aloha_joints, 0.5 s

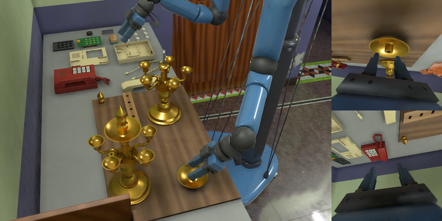R joints 0 -5 124 0 -79 0, 526 -216 267, 65 0 -76, 0 100 0, 59. L joints 53 -4 87 41 -74 -82, 409 423 67, 62 -23 -75, 34 94 0, 44. Torso joints 793. Base. Camera 689 1064 955, -20 -72 -66, -96 27 0
[0.931, -0.073, 1.517, 0.716, -1.286, -1.435, 0.47, 0.000, -0.087, 2.172, 0.000, -1.371, 0.000, 0.63, 0.793, 0.000, 0.000, 0.000]

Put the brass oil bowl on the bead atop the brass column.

[0.931, -0.053, 1.430, 0.730, -1.236, -1.482, 0.04, 0.000, -0.087, 2.173, 0.000, -1.371, 0.000, 0.63, 0.793, 0.000, 0.000, 0.000]
